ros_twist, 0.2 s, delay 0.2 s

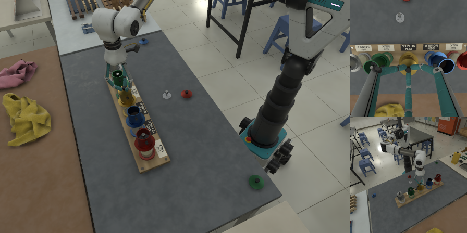R 643 -461 176, 0 0 -100, 81 59 0, 12, tips 0 -13 199, 10 6 199, -11 6 199. Base. Camera 998 184 860, -44 -44 -78, -69 73 -2

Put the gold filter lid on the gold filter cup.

twist: {linear: {x: 0.000, y: 0.001, z: 0.005}, angular: {x: 0.00, y: 0.00, z: 0.00}}
gripper: {position: 0.017}
thumb: {thumb_x: 0.000, thumb_y: -0.010, thumb_z: 0.001}
index: {index_x: 0.009, index_y: 0.007, index_z: -0.002}
middle: {middle_x: -0.008, middle_y: 0.007, middle_z: -0.002}
cmd_vel: {linear: {x: 0.000, y: 0.000}, angular: {z: 0.00}}
